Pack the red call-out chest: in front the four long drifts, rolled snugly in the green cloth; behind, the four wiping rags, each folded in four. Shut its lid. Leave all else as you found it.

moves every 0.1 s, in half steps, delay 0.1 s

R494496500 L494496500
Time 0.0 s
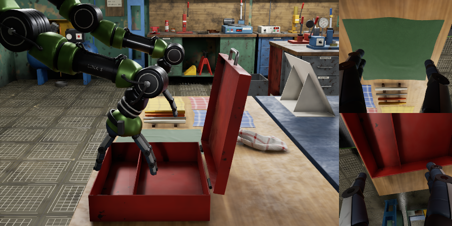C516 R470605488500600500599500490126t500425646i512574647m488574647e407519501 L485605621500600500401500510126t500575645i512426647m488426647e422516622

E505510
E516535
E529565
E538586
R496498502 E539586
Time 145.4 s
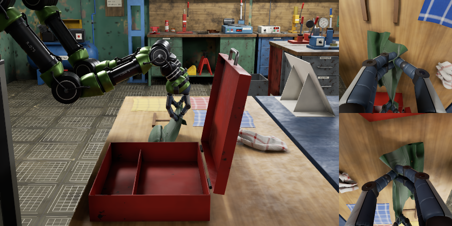C516 R506606611500600500400500501000t500495646i512507648m488506646e407575595 L506605660500600500600500498000t500506646i512494648m488495647e408574681

hold
R496494499 L498494501
R496490499 L496490501
R492486500 L494486500
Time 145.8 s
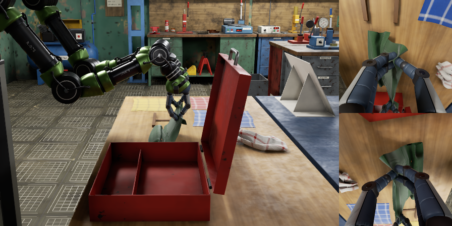C516 R505605611500600500400500501000t500495646i512507648m488506646e407575595 L506605660500600500600500498000t500506646i512494648m488495647e408574681

R490482499 L490482499
R490480499 L490480499
R490478499 L489478501
R490478499 L489478501
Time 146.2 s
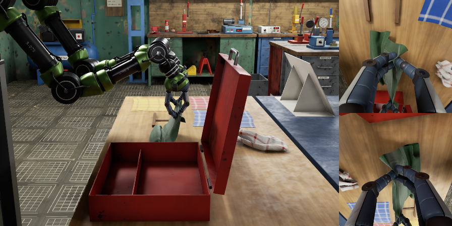C516 R504603611500600500400500501000t500495646i512507648m488506646e406575595 L505603660500600500600500498000t500506646i512494648m488495647e408574681

R490478499 L489478501
R488480499 L489478501
R489480501 L490478499
R490480499 L490482499
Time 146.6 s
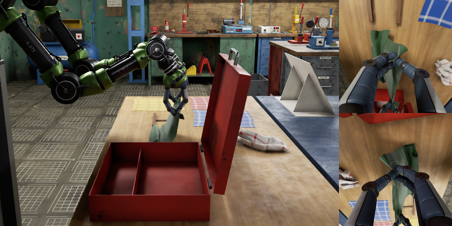C516 R503600611500600500400500501000t500495646i512507648m488506646e406575595 L504600660500600500600500498000t500506646i512494648m488495647e408574681

R492484500 L492484500
hold
hold
hold
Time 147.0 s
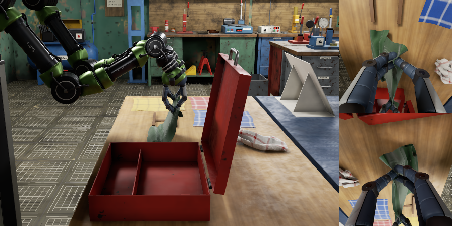C516 R502598611500600500400500501000t500495646i512507648m488506646e406575595 L503598660500600500600500498000t500506646i512494648m488495647e408574681

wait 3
R498500500 L498500501
R500502500 L500502500
R502508500 L502508500
R502512500 L502512500
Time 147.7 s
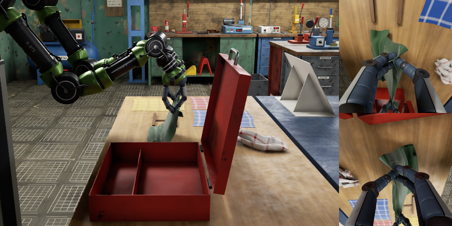C516 R502598611500600500400500501000t500495646i512507648m488506646e406575595 L503598660500600500600500498000t500506646i512494648m488495647e407575681

R504514499 L504514501
R504516499 L504514501
R504514499 L504514501
R504514501 L504514499
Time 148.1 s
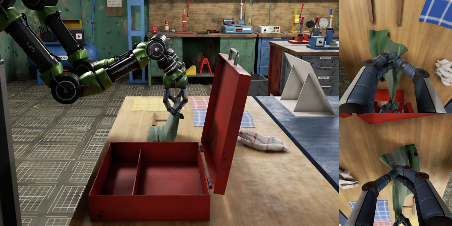C516 R503600611500600500400500501000t500495646i512507648m488506646e406575595 L504600660500600500600500498000t500506646i512494648m488495647e407575681

R506514501 L506516500
R506516500 L506514500
R506516500 L506514500
R506514500 L506514500
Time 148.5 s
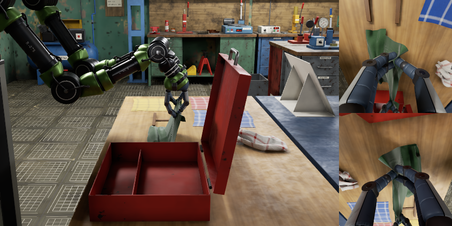C516 R504603611500600500400500501000t500495646i512507648m488506646e406575595 L505603660500600500600500498000t500506646i512494648m488495647e408574681

R506514500 L508514500
R508514500 L508514500
R508512500 L508514500
R508512500 L508512500
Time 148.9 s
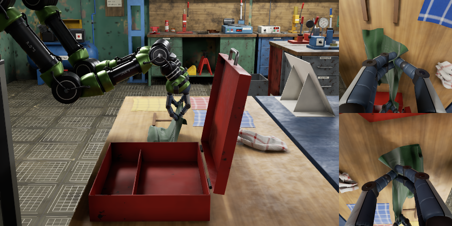C516 R506606611500600500400500501000t500495646i512507648m488506646e407575595 L506605660500600500600500498000t500506646i512494648m488495647e408574681

R506510500 L506510500
R504508501 L504508501
R502504500 L502504500
hold
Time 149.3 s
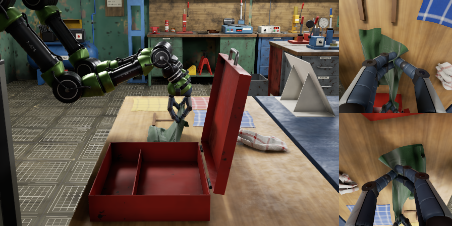C516 R507608611500600500400500501000t500495646i512507648m488506646e408574595 L508608660500600500600500498000t500506646i512494648m488495647e409574681

hold
hold
R494490500 L492492500
R490482499 L484482500
R481472501 L471472499
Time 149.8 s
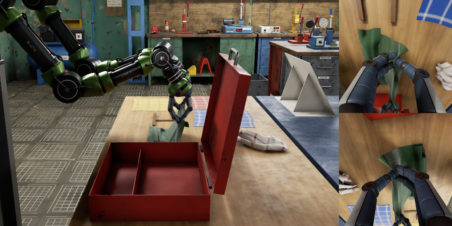C516 R507608611500600500400500501000t500495646i512507648m488506646e408574595 L508607660500600500600500498000t500506646i512494648m488495647e409574681

R473466501 L463464501
R465464501 L456464501
R459468500 L452468502
R454474501 L448474501
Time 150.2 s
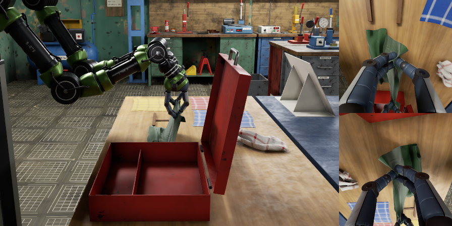C516 R503603611500600500400500501000t500495646i512507648m488506646e406575595 L502602660500600500600500498000t500506646i512494648m488495647e406575681

R449478499 L446478501
R444484500 L442484502
R440488499 L442486502
R438492501500500498500 L440492501500500498500
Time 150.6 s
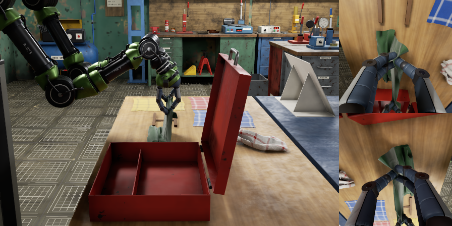C516 R495599611500600500400500501000t500495646i512507648m488506646e401578594 L494599660500600500600500498000t500506646i512494648m488495647e401578682

R440496501 L440496501
R438502501501500496500 L440502501499500496500
R440504501499500496500 L440504501499500496500
R440508501500500494500 L440510501500500494500
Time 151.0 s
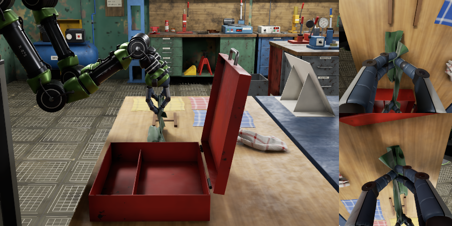C516 R486599611502600500400502501000t500495646i512507648m488506646e393582593 L485599660502600500600498498000t500506646i512494648m488495647e393582683

R442510502500500494500 L440512501
R442514500500500494500 L442514500501500494500
R444518500 L444516500
R446524501501500496500 L446522501500500494500
